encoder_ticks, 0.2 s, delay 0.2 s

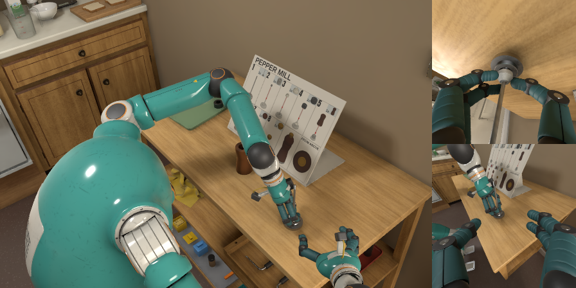R joints 40 55 35 101 115 -96 45, 470 -319 158, 25 89 -37, 96 -27 0, 80, tips 0 -49 146, 12 48 147, -12 48 147. L joints 129 30 -90 99 76 -61 -10, 493 -144 30, 32 -29 -90, 43 89 -14, 14, tips 0 19 131, 12 -16 132, -12 -8 129. Torso joints 349. Base. Camera 92 -820 960, 21 74 -64, 94 -33 -8
2507,2669,2444,3202,3359,951,2556,80,0,-49,146,12,48,147,-12,48,147,3520,2392,1020,3178,2918,1354,1932,14,0,19,131,12,-16,132,-12,-8,129,349,0,0,2048

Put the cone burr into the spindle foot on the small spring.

2507,2669,2444,3202,3359,951,2556,80,0,-49,145,12,48,147,-12,48,147,3520,2392,1020,3178,2918,1354,1932,21,0,23,131,12,-20,132,-12,-12,129,349,0,0,2048
